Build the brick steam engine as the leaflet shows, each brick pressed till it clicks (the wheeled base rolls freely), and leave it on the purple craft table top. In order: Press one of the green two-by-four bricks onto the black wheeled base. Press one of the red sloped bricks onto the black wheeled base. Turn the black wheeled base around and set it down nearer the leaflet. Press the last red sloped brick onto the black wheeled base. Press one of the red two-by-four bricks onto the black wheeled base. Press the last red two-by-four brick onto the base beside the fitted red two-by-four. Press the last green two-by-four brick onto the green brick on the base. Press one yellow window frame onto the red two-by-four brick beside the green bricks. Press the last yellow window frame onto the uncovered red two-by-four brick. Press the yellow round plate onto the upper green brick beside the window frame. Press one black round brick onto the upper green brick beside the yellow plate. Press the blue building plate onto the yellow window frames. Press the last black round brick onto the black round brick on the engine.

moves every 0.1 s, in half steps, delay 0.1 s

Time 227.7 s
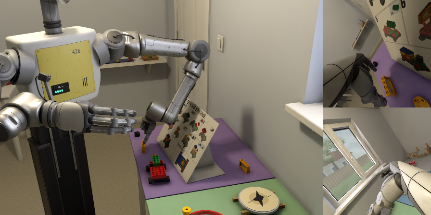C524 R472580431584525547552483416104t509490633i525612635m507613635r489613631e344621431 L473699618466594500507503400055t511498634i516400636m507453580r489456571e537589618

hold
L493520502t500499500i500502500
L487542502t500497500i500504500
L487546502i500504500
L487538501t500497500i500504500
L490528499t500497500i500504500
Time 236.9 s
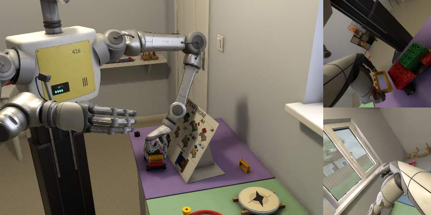C524 R472580431584525547552483416104t509490633i525612635m507613635r489613631e344621431 L487696563502593464599503513038t512488634i516416635m507452568r489454560e534582631

Lt516458489
Lt516458489i506539488
Lt516458489
Lt516458489
L495488503499504498500t516458489
L490474505499510498500t516458489
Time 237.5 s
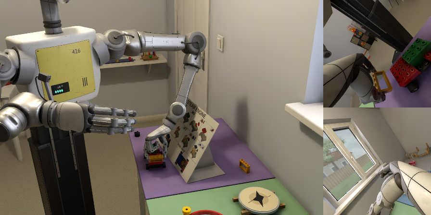C524 R472580431584525547552483416104t509490633i525612635m507613635r489613631e344621431 L487696563502593464599503513039t512488634i514415635m507452568r489454560e534582631

L491472508497522497500t516458489
L495478509493532496500t515458489
L500484508493536496500t515458489e513478470
L500484508492536498500t515458489
L500482508492538498500t515458489i507540488
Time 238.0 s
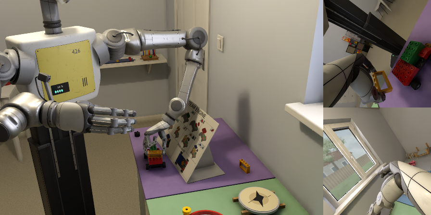C524 R472580431585525547552483416104t509490633i525612635m507613635r489613631e344621431 L485690565497591460600500492039t512488634i514415635m507452568r489454560e535576627

L501482511492538498500t515458490
L502482509492538498500t514458490
L502482509492538500500t514458490i504541487e505494491
L502482509492538500500t515458490e502496492
L502482509494538500500t514458490i506540488e505494489
